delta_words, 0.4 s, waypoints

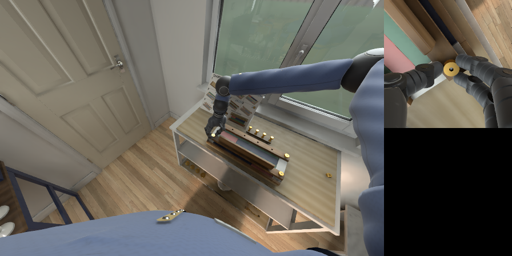R 146 682 522, -1 100 1, -98 -1 -21, 16, tips 0 -19 177, 15 21 179, -15 20 179. Base. Camera 1513, 0 76 65, 100 0 0

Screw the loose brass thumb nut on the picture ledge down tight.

R left 2 up 1 away 2 ccw 36 open 12t500493500i500504500m500505499
